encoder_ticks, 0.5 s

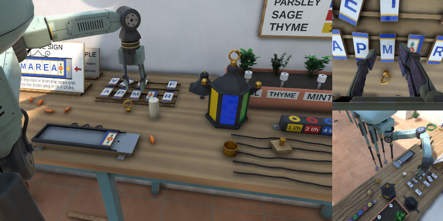R joints -34 106 91 88 74 90 -53, 770 -106 61, 0 0 -100, -2 -100 0, 47. Torso joints 618. Base. Camera -25 -342 482, 82 12 -55, 13 -99 -3
1659,3258,3079,3054,2887,3072,1447,47,618,0,0,2048

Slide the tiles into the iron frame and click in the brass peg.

1658,3237,3101,3069,2908,3046,1440,47,619,0,0,2048
